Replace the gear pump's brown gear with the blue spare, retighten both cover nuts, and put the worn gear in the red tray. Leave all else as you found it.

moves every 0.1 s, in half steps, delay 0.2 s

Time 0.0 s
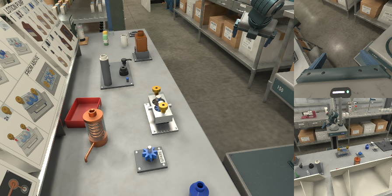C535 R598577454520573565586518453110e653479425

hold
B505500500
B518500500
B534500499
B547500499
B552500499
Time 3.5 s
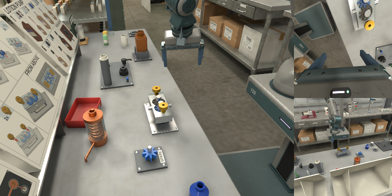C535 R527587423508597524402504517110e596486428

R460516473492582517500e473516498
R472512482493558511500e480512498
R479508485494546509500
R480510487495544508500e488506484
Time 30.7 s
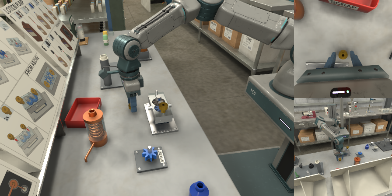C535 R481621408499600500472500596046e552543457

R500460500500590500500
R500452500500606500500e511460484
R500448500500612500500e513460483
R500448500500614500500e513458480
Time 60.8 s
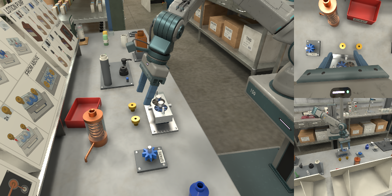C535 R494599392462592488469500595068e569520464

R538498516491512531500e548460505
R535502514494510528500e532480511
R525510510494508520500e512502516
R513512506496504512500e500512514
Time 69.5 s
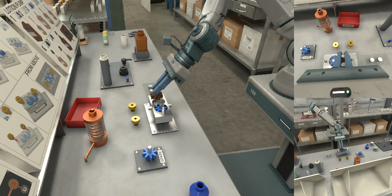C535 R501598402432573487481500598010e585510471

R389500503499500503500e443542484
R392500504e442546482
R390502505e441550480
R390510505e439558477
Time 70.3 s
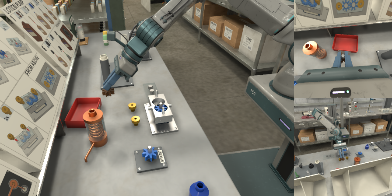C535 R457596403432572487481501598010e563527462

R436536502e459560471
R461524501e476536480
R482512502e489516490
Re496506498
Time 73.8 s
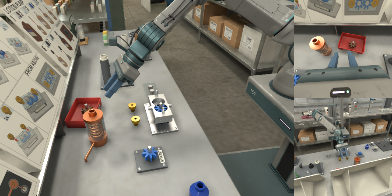C535 R464597395434572479468499595030e564527463

R568502413500484500500e498486478
R560500404500486500500e487492468
R555500400500486500500e483496461
R554500401498486501500e481498458
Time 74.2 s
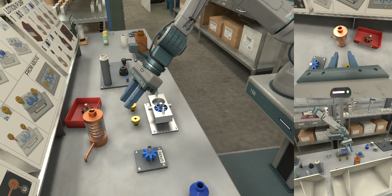C535 R480597379437571471457499590030e567521462

R553506404498488501500e476506458
R550522410498488501500e469518458
R541540425500490500500e465530463
R525548454500494500500
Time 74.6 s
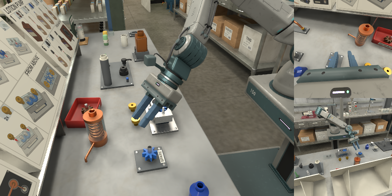C535 R493599356439571464448500586030e561522451

R512542481
R504524495500498500500
hold
hold
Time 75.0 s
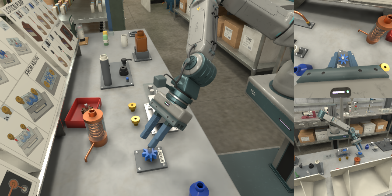C535 R496607349440571462446500584030e556527447

hold
hold
R500514500500500500496
R500530500
R502538499
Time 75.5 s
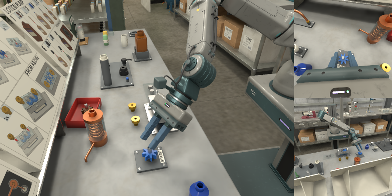C535 R496607349440571462446499584028e556528447

R502534499
R502520499
R500508500
R500500500
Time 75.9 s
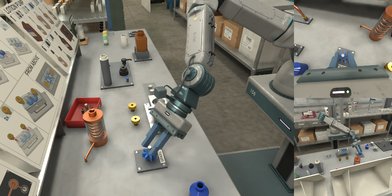C535 R496615349441571462446499584026e553533447

hold
R500500500500500500474
hold
hold
hold
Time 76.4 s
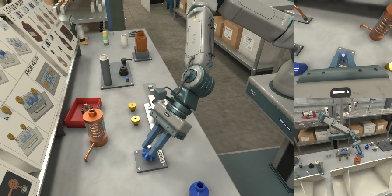C535 R496615349440571462445500584010e553533447

R498498501e499504506
R498476501
R499450503
R503420508500502500500e535438504
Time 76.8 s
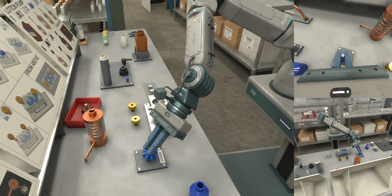C535 R496614349441571462446500584010e553534447

R502408518500504500500e547432511
R504422549500510500500e555436527
R512448580500518500500e558448544
R516474601498522501500e557462554
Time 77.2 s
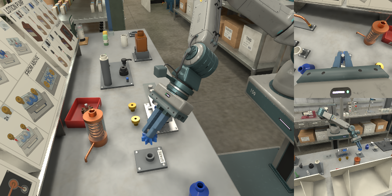C535 R496598352440571463447500585010e559523448

R514492606500522500500e555472555
R515500608500524500500e554478556
R516500610499524498500e556480552
R517500612500524500500e559480550
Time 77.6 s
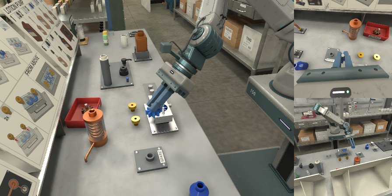C535 R500594376434570474463500593010e574513462

R517502607500522500500e556486545
R513518589502520499500e535502542
R510538565502514499500e509520534
R505550535500508500500
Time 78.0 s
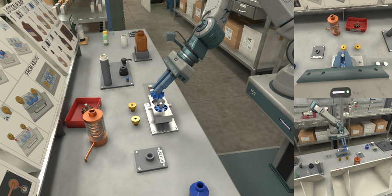C535 R503595397431571484478500598010e585511472

R503546512
R502528499
R499510498
hold
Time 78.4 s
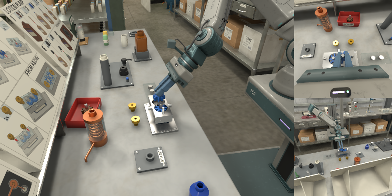C535 R504603402430570487482500598010e583516475

hold
R500500500500502500500
R498502501500512500500
R498504501500522500500
R498506501501518502500
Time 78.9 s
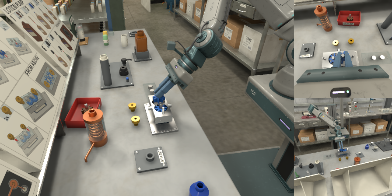C535 R504604402430570488483500599010e581517475

R498506501
hold
R500502500
R502502499
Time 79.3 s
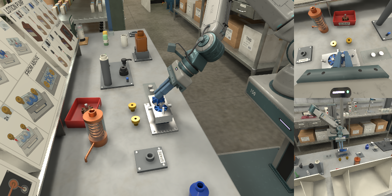C535 R504605402429570495493500600010e578518473

R500504500
hold
R500502500
R500506500
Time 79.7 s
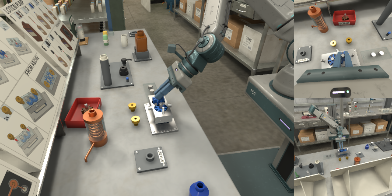C535 R504605402429570495493500600010e578518473

R500510500
R500510500
R502510499
R502510499
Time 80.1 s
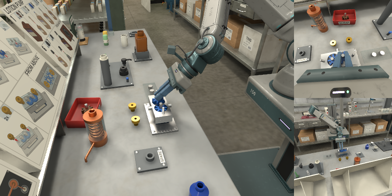C535 R503607402429570495493500600010e577519473

R500508500
R500506500
R500504500
R500504500
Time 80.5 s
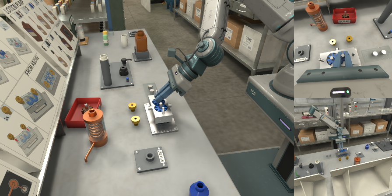C535 R504609402429570495493500600010e575521473

R500504500
R500504500
R500506500e497508507
R500500500e502498499
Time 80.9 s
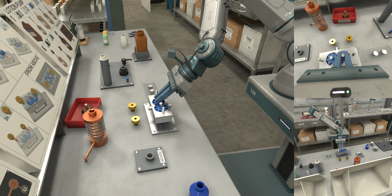C535 R503609402428570495493500600010e575521473

hold
hold
hold
hold
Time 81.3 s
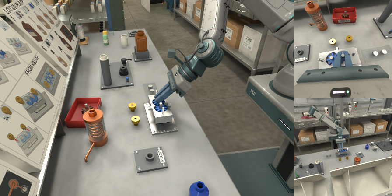C535 R504609402429570495493500600010e575521473

hold
R500500500499500498512
hold
hold
hold
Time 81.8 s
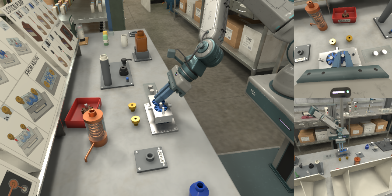C535 R504609402429570495493500600022e575521473

R500492500
R500476500
R500466500
R500464500
R498474501
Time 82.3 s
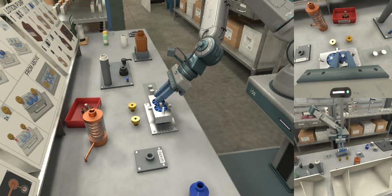C535 R503607402429570495493500600022e577519473

hold
R500498500
hold
hold
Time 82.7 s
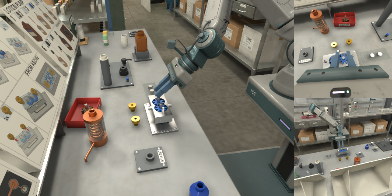C535 R503602402429570495493500600022e580514471

R499492517500498500540
R494486536500498500540e531492523
R490488563500496500533e544494536
R486496579501494497500e551498544
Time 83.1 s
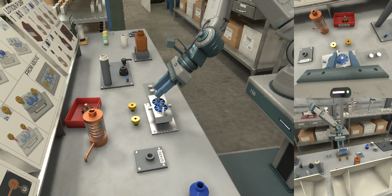C535 R503601405429570494492500600063e584513473

R484500592501492497500e556496541
R484500595500492500500e554496535
R482504593500492500500e548496529
R485516589499492498500e535504526
